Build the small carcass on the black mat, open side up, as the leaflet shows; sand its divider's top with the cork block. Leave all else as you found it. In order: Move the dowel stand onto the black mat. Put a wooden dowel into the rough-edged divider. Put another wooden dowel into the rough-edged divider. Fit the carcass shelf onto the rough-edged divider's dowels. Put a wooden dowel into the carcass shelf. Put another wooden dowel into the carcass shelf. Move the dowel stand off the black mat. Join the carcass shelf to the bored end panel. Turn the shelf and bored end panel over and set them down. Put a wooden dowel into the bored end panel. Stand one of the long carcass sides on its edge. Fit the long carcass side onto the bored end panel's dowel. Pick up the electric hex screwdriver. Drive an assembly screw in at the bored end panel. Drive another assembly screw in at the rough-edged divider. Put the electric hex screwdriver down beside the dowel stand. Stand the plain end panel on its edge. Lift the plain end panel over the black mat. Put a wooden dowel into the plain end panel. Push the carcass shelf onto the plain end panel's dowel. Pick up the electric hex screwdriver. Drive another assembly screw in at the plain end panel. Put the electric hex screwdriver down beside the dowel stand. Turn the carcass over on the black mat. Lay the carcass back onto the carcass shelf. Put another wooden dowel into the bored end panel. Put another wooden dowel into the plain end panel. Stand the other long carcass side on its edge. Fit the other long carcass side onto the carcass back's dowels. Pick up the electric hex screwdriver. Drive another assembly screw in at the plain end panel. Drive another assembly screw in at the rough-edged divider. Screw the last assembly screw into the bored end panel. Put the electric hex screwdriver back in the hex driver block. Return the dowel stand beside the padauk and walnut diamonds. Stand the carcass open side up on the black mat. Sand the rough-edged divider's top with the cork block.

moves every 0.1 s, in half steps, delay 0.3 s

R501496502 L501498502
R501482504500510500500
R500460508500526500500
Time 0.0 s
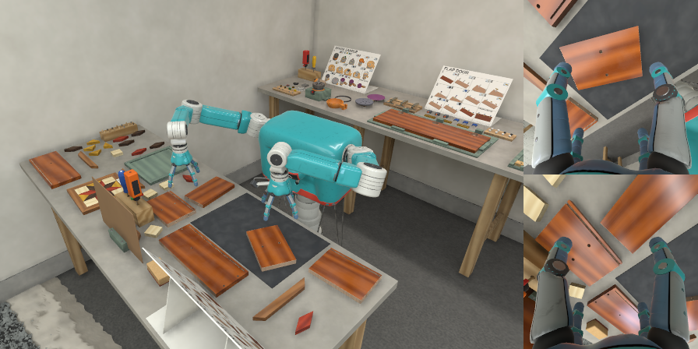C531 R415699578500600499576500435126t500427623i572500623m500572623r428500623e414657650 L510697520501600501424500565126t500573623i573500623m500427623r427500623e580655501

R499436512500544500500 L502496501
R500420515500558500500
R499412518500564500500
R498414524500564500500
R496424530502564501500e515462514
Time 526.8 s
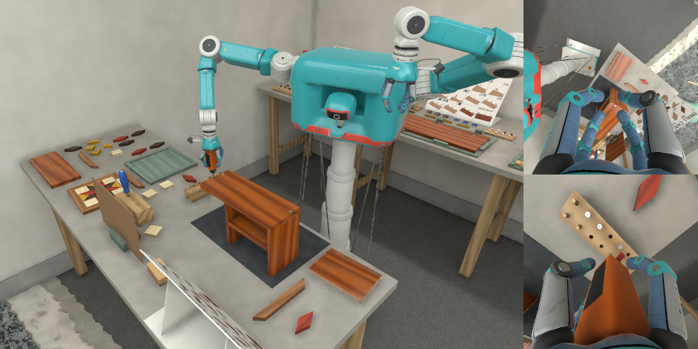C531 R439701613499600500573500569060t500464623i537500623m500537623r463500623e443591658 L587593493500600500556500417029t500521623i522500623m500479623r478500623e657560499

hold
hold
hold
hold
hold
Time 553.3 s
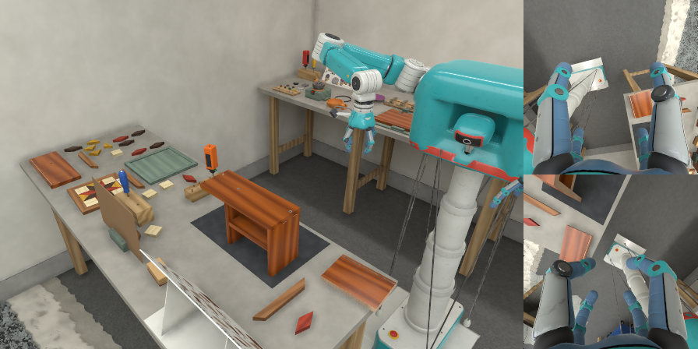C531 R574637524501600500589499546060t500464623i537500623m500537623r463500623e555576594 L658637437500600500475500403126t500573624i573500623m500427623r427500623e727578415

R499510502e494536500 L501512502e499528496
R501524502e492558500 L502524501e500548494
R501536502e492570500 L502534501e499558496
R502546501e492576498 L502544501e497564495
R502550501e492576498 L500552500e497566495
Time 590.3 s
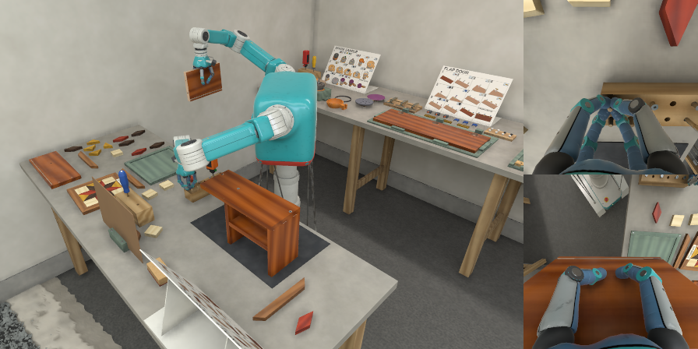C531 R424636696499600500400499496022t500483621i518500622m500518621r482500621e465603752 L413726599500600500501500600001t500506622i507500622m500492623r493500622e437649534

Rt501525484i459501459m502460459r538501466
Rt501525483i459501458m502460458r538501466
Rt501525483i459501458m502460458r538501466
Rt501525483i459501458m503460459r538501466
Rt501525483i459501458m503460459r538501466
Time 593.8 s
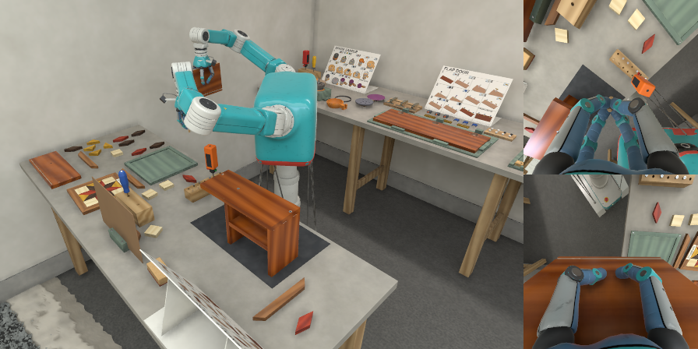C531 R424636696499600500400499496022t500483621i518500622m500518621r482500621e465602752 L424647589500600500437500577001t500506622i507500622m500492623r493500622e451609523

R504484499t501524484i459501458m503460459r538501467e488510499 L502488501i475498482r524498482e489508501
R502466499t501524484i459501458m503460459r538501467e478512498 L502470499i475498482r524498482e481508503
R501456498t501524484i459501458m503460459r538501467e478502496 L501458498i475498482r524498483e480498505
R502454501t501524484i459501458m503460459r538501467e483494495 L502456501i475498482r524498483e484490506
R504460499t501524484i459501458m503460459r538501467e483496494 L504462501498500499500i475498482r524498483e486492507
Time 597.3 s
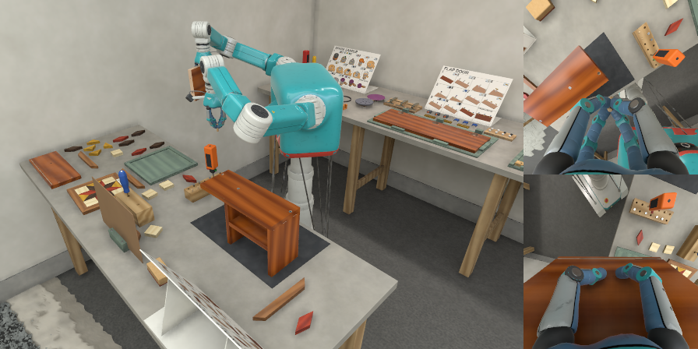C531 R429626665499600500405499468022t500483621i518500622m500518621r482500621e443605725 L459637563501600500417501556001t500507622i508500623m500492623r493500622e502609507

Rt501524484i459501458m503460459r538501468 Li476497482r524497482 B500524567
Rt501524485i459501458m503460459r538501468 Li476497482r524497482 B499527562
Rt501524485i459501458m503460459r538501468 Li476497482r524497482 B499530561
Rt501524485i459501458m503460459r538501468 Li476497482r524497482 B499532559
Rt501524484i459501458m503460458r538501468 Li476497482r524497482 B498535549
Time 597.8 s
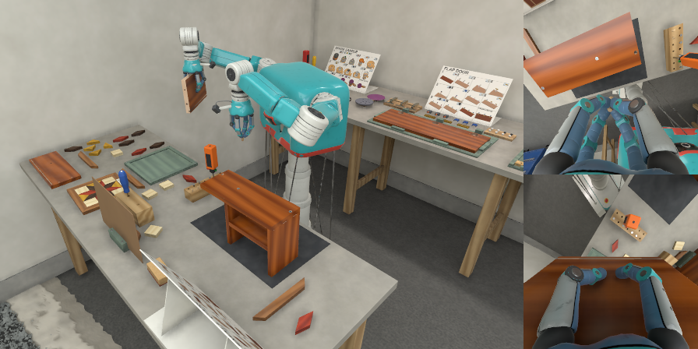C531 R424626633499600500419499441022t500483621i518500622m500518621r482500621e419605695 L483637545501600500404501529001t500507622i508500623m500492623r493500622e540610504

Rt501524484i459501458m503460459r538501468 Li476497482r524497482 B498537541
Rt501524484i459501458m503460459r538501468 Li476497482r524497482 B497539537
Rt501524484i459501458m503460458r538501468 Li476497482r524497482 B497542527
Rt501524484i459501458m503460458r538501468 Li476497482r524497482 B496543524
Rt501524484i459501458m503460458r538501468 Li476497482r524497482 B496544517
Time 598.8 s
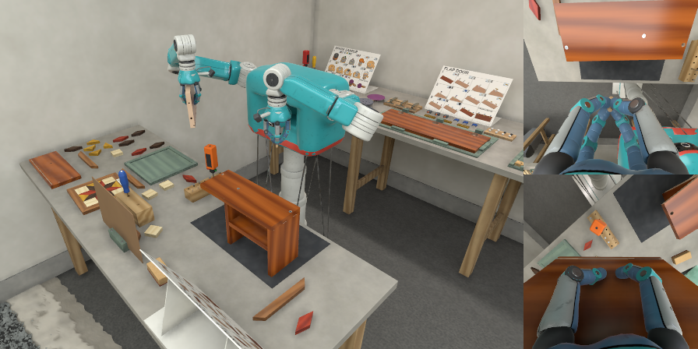C531 R427626602499600499440499420022t500483621i518500622m500518621r482500621e406605663 L509637534501600500400501500001t500507622i508500623m500492623r493500622e573609511

Rt501524484i459501457m503460458r537501468 Li476497482r524497482
Rt501524484i459501457m503460458r537501468 Li476497482r524497481
R503494503t501524484i459501457m503460458r537501468 Lt500485490i476497482m500528478r524497481
Rt501524484i459501457m503460458r537501468 Li476497482r524497482
Rt501524484i459501457m503460458r537501468 Li476497482r524497482
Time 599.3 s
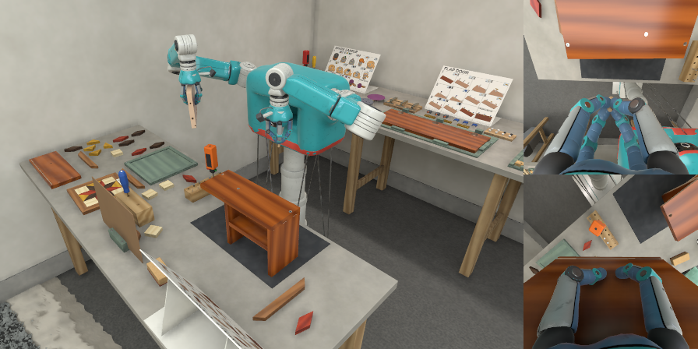C531 R427626601499600499441499419022t500483621i518500622m500518621r482500621e406605662 L510637534501600500400501499001t500507622i508500623m500492623r493500622e574609512

Rt501524484i459501457m503460458r537501468 Li476497482r524497482
R501496498498500499500t501524484i459501457m503460458r537501468 Li476497482r524497482 B500500500
R497496487483502495500t501524484i459501457m503460458r537501468e493502519 Li476497482r524497482
R494494474465502491500t501524484i459501457m503460458r537501468e487510534 Li476497482r524497482
R487494463450504487500t501524484i459501457m503460458r537501468 Li476497482r524497482
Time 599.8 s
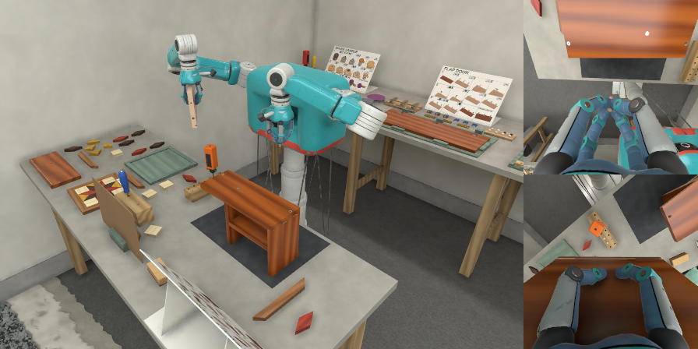C531 R428625601499600499441499419022t500483621i518500622m500518621r482500621e406605662 L511637534501600500400501499001t500507622i508500623m500492623r493500622e574609512

R485498455438504486500t501524484i459501457m503460458r537501468 Li476497482r524497482
R491510454434508491500t501524484i459501457m503460458r537501468 Li476497482r524497482
R503522457435512497500t501524484i459501457m503460458r537501468 L499498502i476497482r524497482
R518536463438520509500t501524484i459501457m503460458r537501468 Li476497482r524497482
R529550468442526516500t501524484i459501457m503460458r537501468 Li476497482r524497482
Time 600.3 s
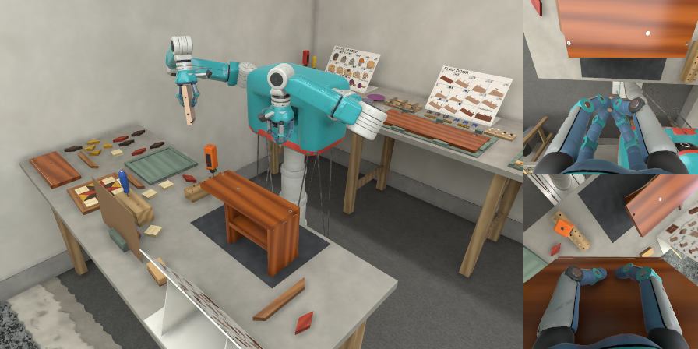C531 R425626590508590458437471427022t500483621i518500622m500518621r482500621e400614674 L511637534501600500400501498001t500507622i508500623m500492623r493500622e575610512

R536554472446524517500t501524484i459501457m503460458r537501468 Li476497482r524497482
R536550474450522516500t501524484i459501457m503460458r537501468 Li476497482r524497482
R533548476453520515500t501524485i459501458m503460459r537501469 Li475497482r524497482
R531548477455520513500t501524484i459501458m503460459r537501469 Li475497482r524497482
R529548477455522513500t501524484i459501458m503460459r537501469 Li476497482r524497482
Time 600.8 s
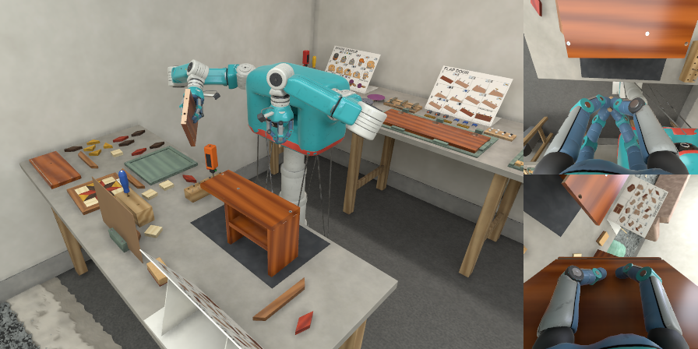C531 R430638579487555417433434467022t500483621i518500622m500518621r482500621e398632680 L511637534501600500400501498001t500507622i508500623m500492623r493500622e574610512

R530558473458528512500t501524484i459501458m503460459r537501469 Li476497482r524497482
R532576465463536509500t501524484i459501457m503460459r537501469 L504496501i476497482r524497482
R532592457468544502500t501524484i459501457m503460459r537501469e596630432 Li475497482r524497482
R531602454474548497500t501524484i459501457m503460459r537501469e609608431 L504498501i475497482r524497482
R527602460478546496500t501524484i459501457m503460459r537501469e606584443 Li475497482r524497483
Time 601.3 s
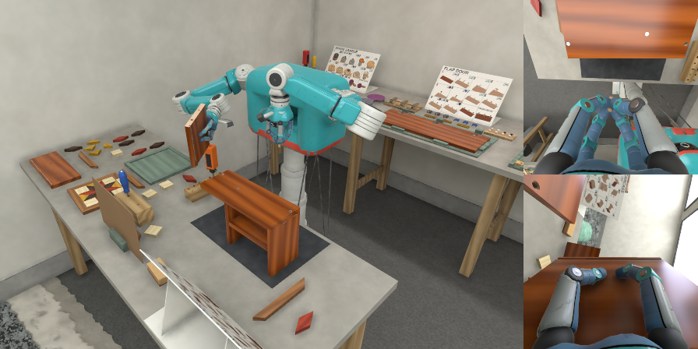C531 R436653571462516409439422512022t500483621i518500622m500518621r482500621e410666668 L511637534501600500400501499001t500507622i508500623m500492623r493500622e574610512

R520596470482536497500t501524484i459501457m503460459r537501469e592560458 Li476497482r524497483
R513578483490524497500t501524484i459501457m503460459r537501469e562538477 Li476497482r524497482
R506554493496510499500t501524484i459501457m503460459r537501469e533522492 Li476497482r524497482
R502528499t501524484i459501457m503460459r537501469e510510503 Li476497482r524497482
R501510502t501524484i459501457m503460459r537501469e501502502 Li476497482r524497482
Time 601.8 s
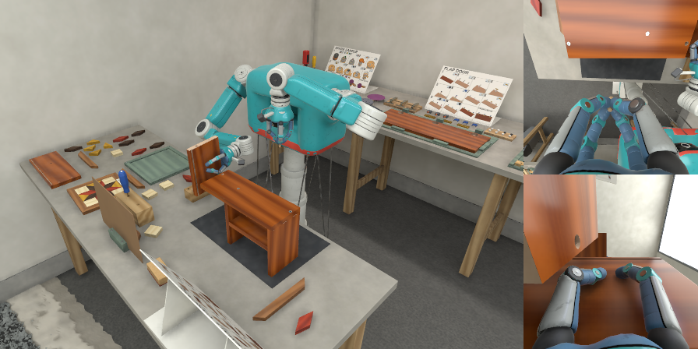C531 R442681561430500429449430550022t500483621i518500622m500518621r482500621e435687655 L511637534501600500400501499001t500507622i508500623m500492623r492500622e574609512

Rt501524484i459501457m503460459r537501469 Li476496482r524497482
Rt501524484i459501457m503460459r537501469 Li476496482r524497482
Rt501524484i459501457m504460459r537501469 Li476496482r524497482
R493504513t501524484i459501457m504460459r537501469 L486504507500490500500i476496482r524497482e489494501
R479522534t501524484i459501457m504460459r537501469 L457514514500474500500i476496482r524497482e470480505
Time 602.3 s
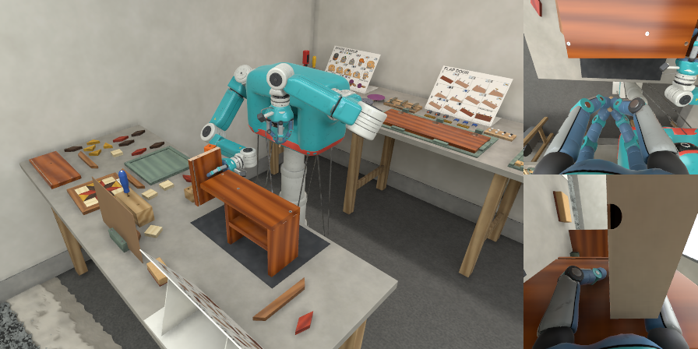C531 R442687560428499431450431552022t500483621i518500622m500518621r482500621e437688655 L511637534501600500400501499001t500507622i508500623m500492623r492500622e574609512

R485546525t501524484i459501457m504460459r537501469 L428524523500456500500i476496482r524496482e444472510
R509570490t501524484i459501457m504460459r537501469 L404532529499442502500i476496482r524496482e416484513
R522574471t500528477i460500462m500460463r539500463 L391540530499434502500t500484490i474497481m500530476r525497481e398500517
R515554481 L389542529499430502500t500481487i471497477m500532472r528497477
R505532497 L388540535499430502500t500479485i469497473m500534468r531497473
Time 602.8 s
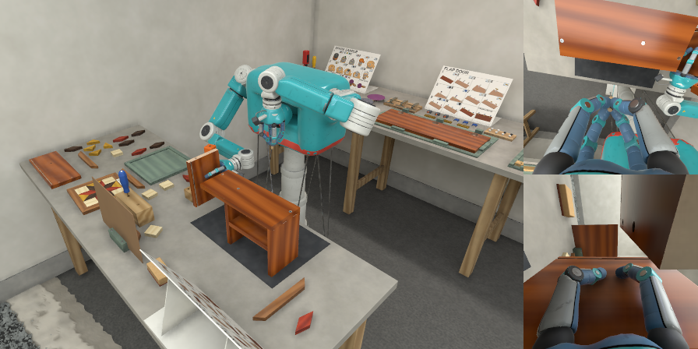C531 R439695564428500431450431552022t500483621i518500622m500518621r482500621e438691659 L499641538501600500403501474001t500507622i508500623m500492623r492500622e562605514

L389538537499432502500t500478484i468497472m500535467r532497472
L390542533499430502500i468497472r532497472
Rt500527479 L389542531499430502500i468497472r532497472
L388540533499432502500i468497472r532497472
L388540535499432502500i468497472r532497472
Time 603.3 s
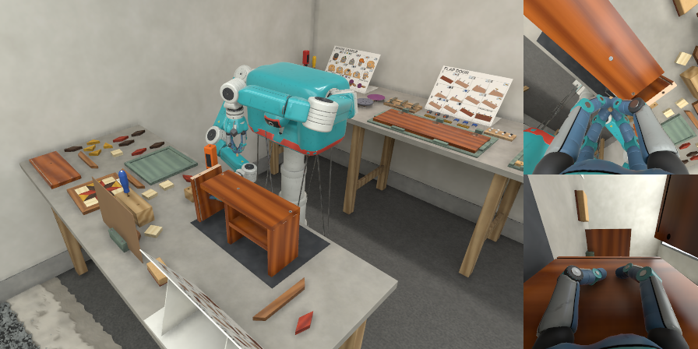C531 R442706560428499431450431552022t500483620i518500622m500518621r482500621e442693657 L468654547501600500440501420001t500507622i507500622m500492622r493500622e533608524

L406542529499442502500i468497472r532497472
L437544519499460502500i468497472r532497472
L469534508499478502500i468497472r532497472
R504496501 L489516503t500480486i470497476m500533471r529497476
L499500502499498502500t500485490i476496482m500527478r523497483
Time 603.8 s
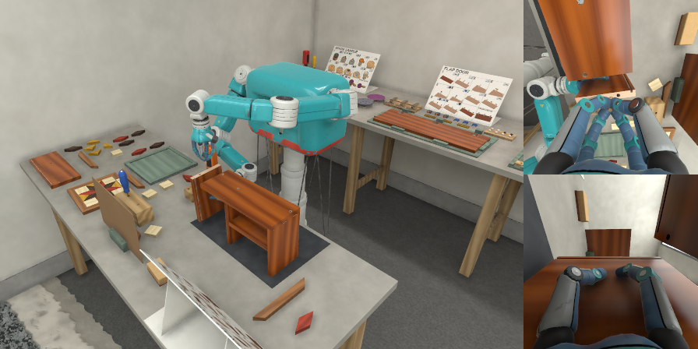C531 R442706560428500431450431552022t500483620i518500622m500518621r482500621e442693657 L439666555501600500495500400001t500507622i507500622m500492622r493500622e510615544

Li476496482r523497483
Li476497482r524497483
R501504502 L501502502i476497483r524497483
R501518504503500505500 L501510504i476497483r524497483
R500526506502500507500 L501516504i476497482r524497482
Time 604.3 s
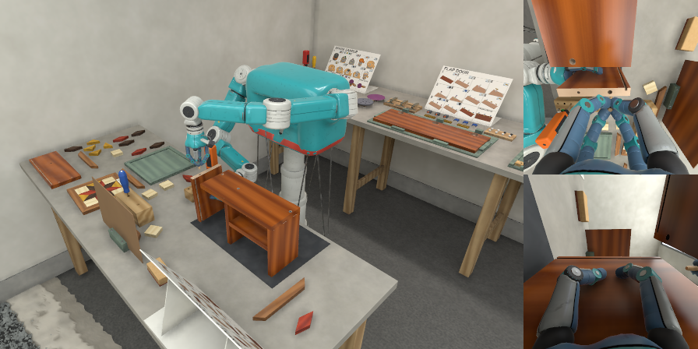C531 R442706560428500431450431552022t500483620i518500622m500518621r482500621e442693657 L437670555500600500502500400001t500507622i508500623m500492622r493500622e509616545

R501522504 L501518502i476497482r524497482
R501512502 L501514502i476497482r524497482
Li476497483r524497483
L501498502i476497483r524497483
Li476497483r524497483
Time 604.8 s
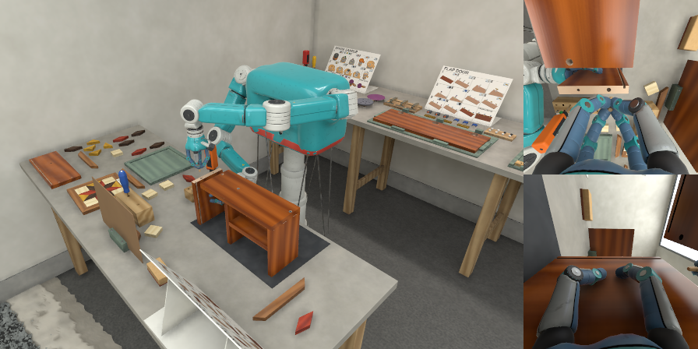C531 R442712561428498431452429551022t500483620i518500622m500518621r482500621e444694658 L437674555500600500501500400001t500507622i508500623m500492622r492500622e509619545

Li476497482r524497482
Li476497482r524497482
Li476497483m500527479r524497483
L503510503i476497483r524497483
L504532507i476497483r524497483
L504538507i476497482r524497482
L503524505i476497482r524497482
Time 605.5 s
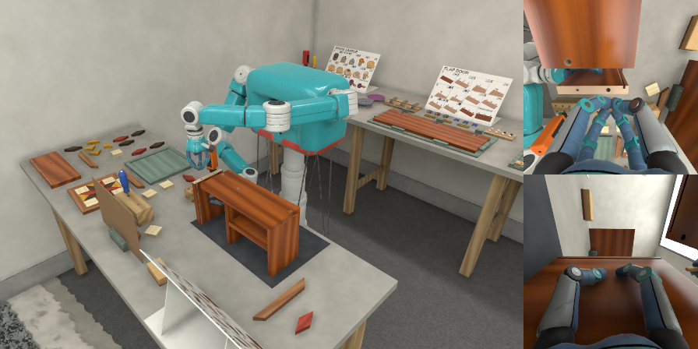C531 R442712561428498431452429551022t500483620i518500621m500518621r482500621e444694658 L437676556500600500501500400001t500507622i508500623m500492622r492500622e509619545

Rt500527480m500460462 L502512501i476497483r524497483
L502508501i476497483r524497483
L500508500i476497483r524497483
L499510502i476497483r524497483
L502510501t500483488i474497480m500529477r525497480
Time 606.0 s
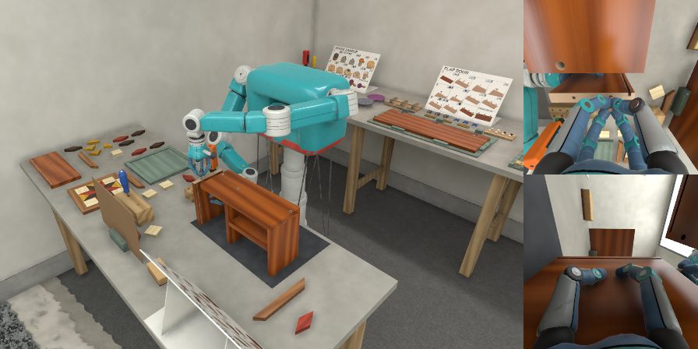C531 R442712561428498431452429551022t500483620i518500621m500518621r482500621e444694658 L437683557500600500501500400001t500507622i508500623m500492622r492500622e509623544

L502508501t500480486i471497477m500531473r528497477
Lt500478484i469497474m500533470r531497474
Lt500478483i468497472m500534468r532497472
Li468497472r532497472
Li468497472m500534469r532497472
Li468497472r532497472
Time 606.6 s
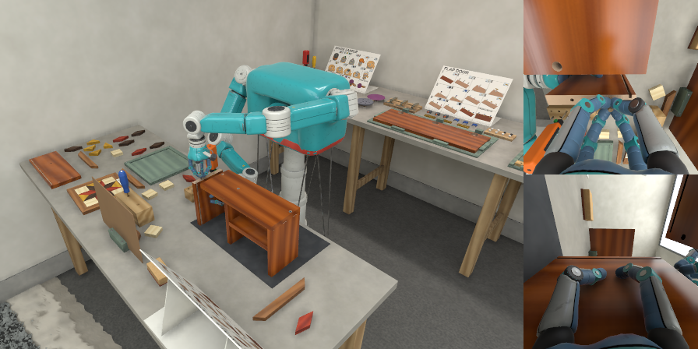C531 R442712561428498431452429551022t500483620i518500621m500518621r482500621e444694658 L437684557500600500501500400001t500507622i507500622m500492622r493500622e509624544

L500508500i468497472r532497472
L499512502i468497472r532497472
L499512502i468497472r531497472
Li468497472r531497472
L502508501i468497472r531497473
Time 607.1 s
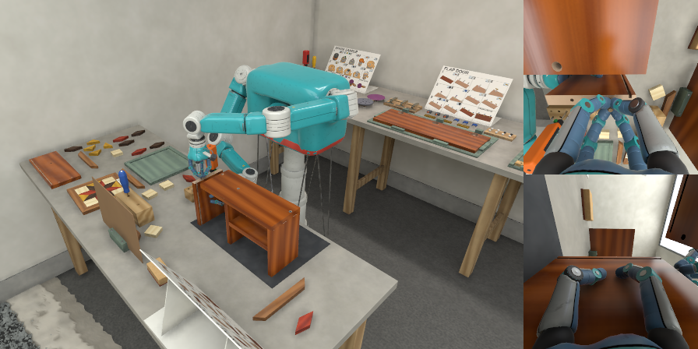C531 R442712561428498431452429551022t500483620i518500621m500518621r482500621e444694658 L437684557500600500501500400001t500507622i507500622m500492622r493500622e508624545

L502502501i468497472r531497473
Lt500488493i481498488m500520487r518498488
L499502502t500499500i499500500m500501500r501500500
Lt500501500i501500500m500499500r499500500
Lt500502500i502500500m500498500r498500500
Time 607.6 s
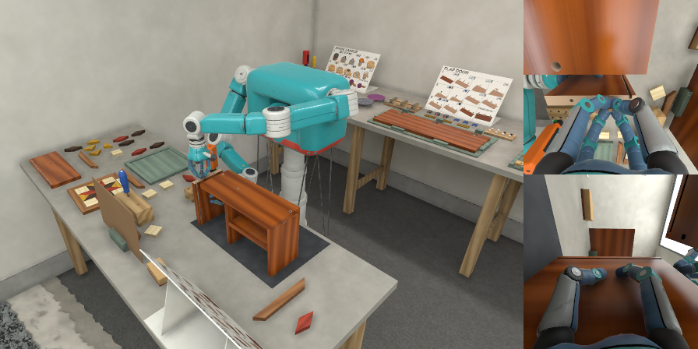C531 R442712561428498431452429551022t500483620i518500621m500518621r482500621e444694658 L437684557500600500501500400001t500507622i507500622m500492622r493500622e509624545

Lt500503499i503500499m500497499r497500499
Lt500503499
Rt500526481r539500462
L501496502
L501490502t500501501i502500501m500499501r498500501
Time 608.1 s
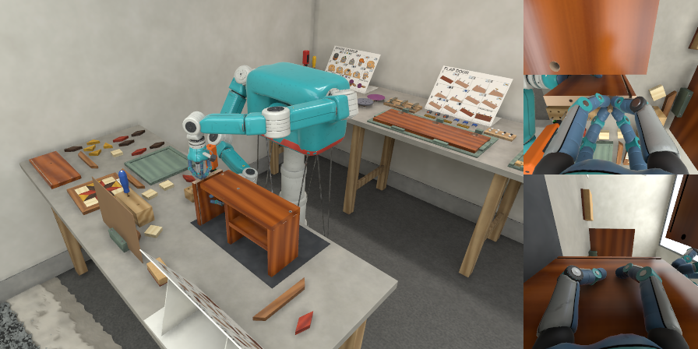C531 R442712561428498431452429551022t500483620i518500621m500518621r482500621e444694658 L437685557500600500501500400008t500510622i511500623m500489622r490500622e508624545

L502480501t500502501m500499501
L501474502m500499501r498500501
L501474504i501500500m500499500
L500480506t500496500i495500500m500505500r504500501
L502490507
